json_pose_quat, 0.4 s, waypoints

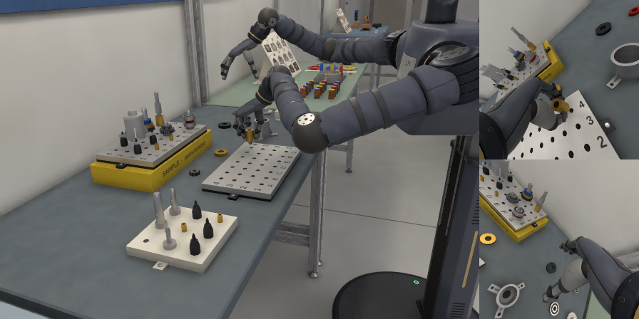R 611 -301 221, 0 0 -100, 100 0 0, 96, tips 15 -12 123, 21 106 124, 4 106 125, -13 107 122, -28 104 102. L 557 -85 72, 0 0 -100, -97 26 0, 20, tips 15 -30 123, 24 -66 125, 6 -65 124, -10 -42 56, -22 -42 51. Base. Camera 425 1098 504, 13 -91 -40, -99 -12 -4
{"right": {"position": [0.611, -0.301, 0.221], "rotation": [0.001, -0.706, -0.709, -0.001], "gripper": 0.096, "thumb": [0.015, -0.012, 0.123], "index": [0.021, 0.106, 0.124], "middle": [0.004, 0.106, 0.125], "ring": [-0.013, 0.107, 0.122], "little": [-0.028, 0.104, 0.102]}, "left": {"position": [0.557, -0.085, 0.072], "rotation": [0.000, -0.607, 0.794, 0.002], "gripper": 0.020, "thumb": [0.015, -0.030, 0.123], "index": [0.024, -0.066, 0.125], "middle": [0.006, -0.065, 0.124], "ring": [-0.010, -0.042, 0.056], "little": [-0.022, -0.042, 0.051]}, "base": [0.000, 0.000, 0.000]}

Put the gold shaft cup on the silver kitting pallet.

{"right": {"position": [0.611, -0.300, 0.221]}, "left": {"position": [0.556, -0.089, 0.067], "rotation": [-0.001, -0.608, 0.794, 0.001], "gripper": 0.006, "thumb": [0.017, -0.050, 0.116], "index": [0.022, -0.053, 0.121], "middle": [0.006, -0.056, 0.120], "ring": [-0.010, -0.043, 0.055], "little": [-0.021, -0.041, 0.052]}}
